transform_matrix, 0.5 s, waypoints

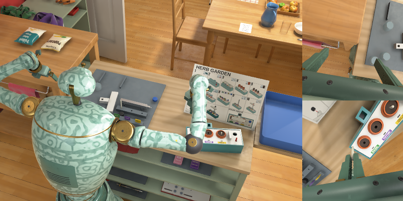R 395 -507 197, 0 2 -100, -49 -87 -2, 6. L 361 331 227, 44 0 -90, 0 -100 0, 110. Base. Camera -709 -620 1391, 67 21 -72, 31 -95 2
right matrix: 0.870 -0.493 0.004 0.395 -0.493 -0.870 0.018 -0.507 -0.006 -0.017 -1.000 0.197; gripper: 0.006
left matrix: 0.897 0.000 0.443 0.361 0.000 -1.000 -0.001 0.331 0.443 0.001 -0.897 0.227; gripper: 0.110
base: 0.000 0.000 0.000

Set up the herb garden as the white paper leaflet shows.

right matrix: 0.870 -0.493 0.009 0.385 -0.493 -0.870 0.014 -0.600 0.000 -0.017 -1.000 0.181; gripper: 0.000
left matrix: 0.897 0.000 0.443 0.361 0.000 -1.000 0.000 0.332 0.443 0.001 -0.897 0.226
